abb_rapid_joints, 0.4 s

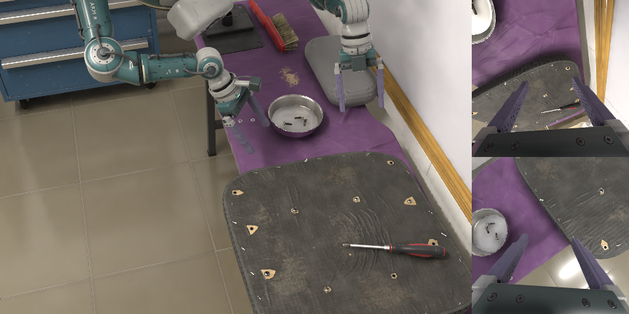R joints 58 7 -89 92 44 -60 -139, 319 119 143, 25 44 -86, 76 -64 -11, 79. L joints -7 43 18 118 -138 92 166, 327 376 192, 41 7 -91, 30 93 21, 80. Torso joints 555. Camera 1253 -187 1170, -64 17 -75, 25 97 1
T_ROB_R: MoveAbsJ [57.8,6.5,-89.4,91.7,43.9,-60.5,-138.8], vmax, fine, tool0;
T_ROB_R: g_MoveTo 79.3;
T_ROB_L: MoveAbsJ [-6.7,43.2,18.2,118.3,-138.2,91.8,166.0], vmax, fine, tool0;
T_ROB_L: g_MoveTo 80.0;
Set_torso [554.6];

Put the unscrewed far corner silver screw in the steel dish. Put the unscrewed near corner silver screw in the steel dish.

T_ROB_R: MoveAbsJ [61.2,7.8,-88.3,89.9,47.6,-63.2,-141.1], vmax, fine, tool0;
T_ROB_R: g_MoveTo 79.5;
T_ROB_L: MoveAbsJ [-6.6,43.2,18.1,118.3,-138.2,91.9,166.1], vmax, fine, tool0;
